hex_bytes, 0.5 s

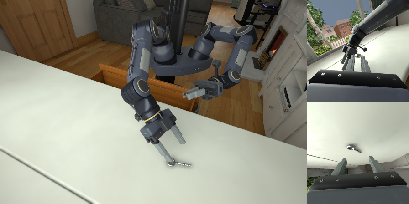R 97 424 258, 60 66 -46, 62 -1 79, 70. L 150 339 430, -87 5 -49, -43 41 80, 17. Camera 694, 4 66 75, 100 -6 0

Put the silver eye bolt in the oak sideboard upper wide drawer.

82F7F08B77FD80B7EE5DE800800801800800800FF5
